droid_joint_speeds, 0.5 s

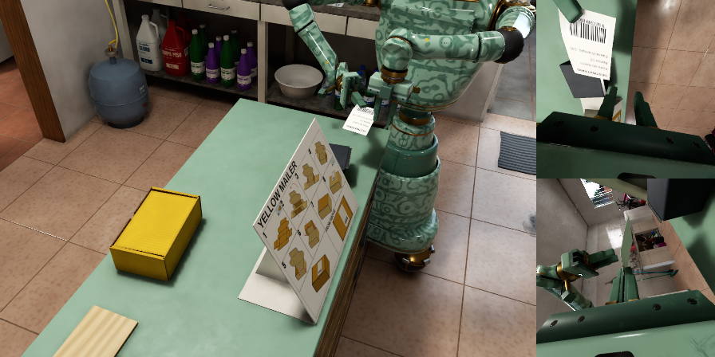R joints 106 33 -147 121 -37 -74 77, 486 -58 164, 69 73 -1, -1 0 -100, 0. L joints 104 10 -94 67 126 -105 92, 576 41 205, 11 0 -99, -4 100 0, 30. Torso joints 345. Base. Camera 1720 374 950, -65 -40 -65, -54 84 1

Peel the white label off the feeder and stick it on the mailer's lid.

[-0.01, -0.01, 0.00, 0.00, 0.01, 0.00, 0.00, 1.00, 0.00, 0.00, 0.00, 0.00, 0.00, 0.00, -0.01, 0.73, 0.000, -0.006, -0.236, 0.131]
